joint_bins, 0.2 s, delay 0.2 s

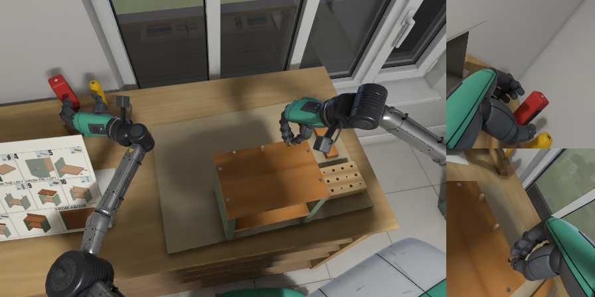R joints 87 35 -60 108 75 -82 24, 475 -14 263, -1 0 -100, 71 70 0, 0, tips 15 38 124, 24 52 126, 6 53 125, -10 40 65, -21 39 58. L joints 54 54 -49 85 -17 -83 162, 645 522 227, 89 40 -21, 38 -92 -13, 52, tips 15 -13 124, 21 -80 125, 4 -81 125, -13 -81 121, -27 -82 109. Torso joints 277. Base. Camera 98 175 880, 50 -3 -87, -6 -100 1

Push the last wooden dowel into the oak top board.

126 128 127 129 126 129 128 1 128 128 128 128 128 128 128 128 128 128 128 128 128 128 128 128 128 128 128 128 128 128 138 128 128 128 128 128 128 128 128 128 128 128 128 128 128 128 128 128 128 128
